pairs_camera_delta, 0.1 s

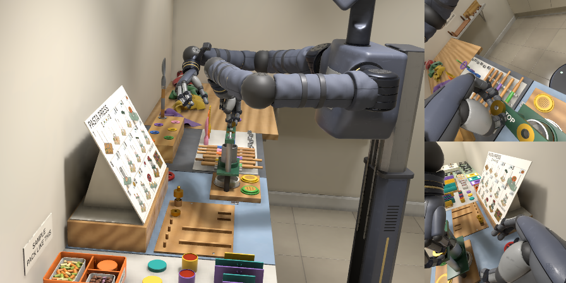R -51 -138 1903, 44 87 -21, -69 18 -70, 62, tips 14 8 124, 24 85 125, 6 85 125, -10 40 66, -22 39 60. L 63 -63 1829, -5 95 31, -47 25 -85, 20, tips 19 -30 124, 23 -67 125, 5 -64 125, -10 -43 56, -22 -42 51. Base. Camera 1521, 6 -95 -31

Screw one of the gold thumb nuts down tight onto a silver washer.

R: position x=+1 y=+0 z=+0 thumb thumb_x=+0 thumb_y=+0 thumb_z=+0 index index_x=+0 index_y=+0 index_z=+0 middle middle_x=+0 middle_y=+0 middle_z=+0 ring ring_x=+0 ring_y=+0 ring_z=+0 little little_x=+0 little_y=+0 little_z=+0 | L: position x=+1 y=-1 z=+0 rotation rx=-0.4 ry=+6.0 rz=+1.9 grip=-15 thumb thumb_x=-6 thumb_y=-32 thumb_z=-15 index index_x=-2 index_y=+17 index_z=-6 middle middle_x=+1 middle_y=+14 middle_z=-6 ring ring_x=+0 ring_y=+0 ring_z=+0 little little_x=+1 little_y=+1 little_z=+1 | base forward=+0 left=+0 turn_left=+0.0
